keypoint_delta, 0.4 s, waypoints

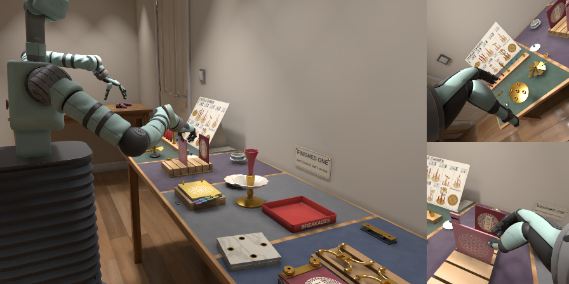R -118 328 1450, -12 81 57, 93 -10 35, 13, tips 13 27 104, 17 52 105, 4 52 105. L -509 184 1796, 0 100 0, -88 0 -47, 81, tips 13 10 103, 18 -89 104, 3 -90 105. Base. Camera 1289, 0 23 97, 100 0 0

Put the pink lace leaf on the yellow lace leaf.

R499507503505499501496499498t500501500i500498500m500497500 L500500500 B500500500
